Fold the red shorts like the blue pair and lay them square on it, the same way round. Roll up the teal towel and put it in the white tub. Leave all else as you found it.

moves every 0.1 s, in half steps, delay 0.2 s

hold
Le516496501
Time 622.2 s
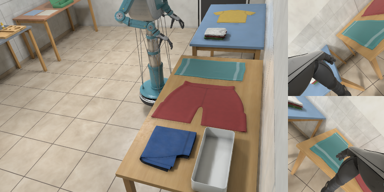C536 R516748765500600500593500464096t515488623i521606624m504606625e426676788 L551739849500600500407500536096t515512623i521394624m504394625e527700931

Le543490500
Le559486499
Le562482496
Le560480493
hold
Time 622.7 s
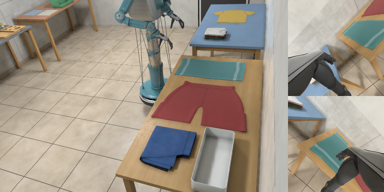C536 R516748765500600500593500464096t515488623i521606624m504606625e426676788 L551739849500600500407500536096t515512623i521394624m504394625e535698931

hold
hold
hold
B500499500
B500496500
B500491500
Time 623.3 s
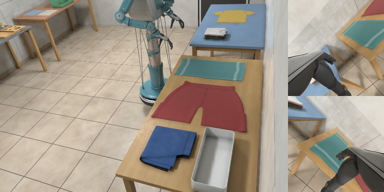C536 R516748765500600500593500464096t515488623i521606624m504606625e426676788 L551739849500600500407500536096t515512623i521394624m504394625e542695930

B500485500
B500480500
B500475500
B500470500
B500466500
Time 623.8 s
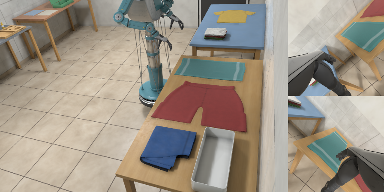C536 R513748758500600500593500464096t515488623i521606624m504606625e424676782 L549739842500600500407500536096t515512623i521394624m504394625e540695925

B500461500
B500457500
B500453500
B500449500
B500445500
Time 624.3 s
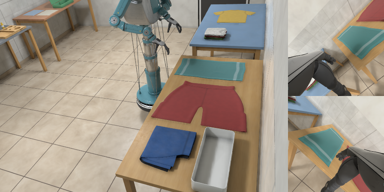C536 R505748738500600500593500464096t515488623i521606624m504606625e417676763 L541739822500600500407500536096t515512623i521394624m504394625e533695906

B500442500
B500439500
B500437500
B500434500
B500432500
